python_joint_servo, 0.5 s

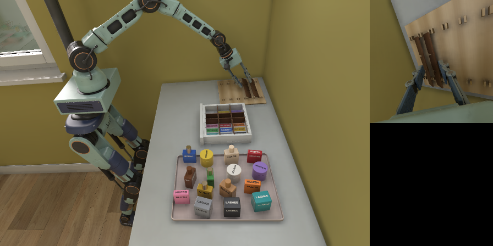R joints -29 60 -18 73 12 20 103, 744 201 878, 50 1 -87, -87 -1 -50, 43. Torso joints 397. Base. Camera 548 -939 1589, -10 75 -65, 99 4 -10
arm.servo_j([-0.514, 1.050, -0.311, 1.276, 0.202, 0.357, 1.805])
arm.gripper.move(0.043)
torso.move(0.397)
base.move(0.000, 0.000, 0.000)

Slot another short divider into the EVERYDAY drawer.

arm.servo_j([-0.502, 1.093, -0.306, 1.233, 0.206, 0.351, 1.804])
